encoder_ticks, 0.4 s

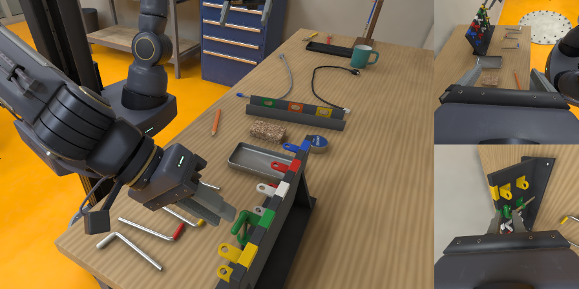R joints 6 34 6 75 18 33 48, 686 -181 1045, 63 44 -64, -66 -14 -74, 24. L joints 25 -7 -10 98 36 90 64, 356 298 1158, 33 -74 -58, -94 -30 -15, 110. Torso joints 481. Camera 850 -385 1378, -51 60 -62, 75 66 2
2115,2439,2112,2905,2254,2418,2599,24,2330,1968,1939,3160,2453,3070,2780,110,481

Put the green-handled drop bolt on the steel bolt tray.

2103,2486,2109,2874,2252,2399,2602,24,2331,1968,1938,3160,2453,3071,2780,110,481
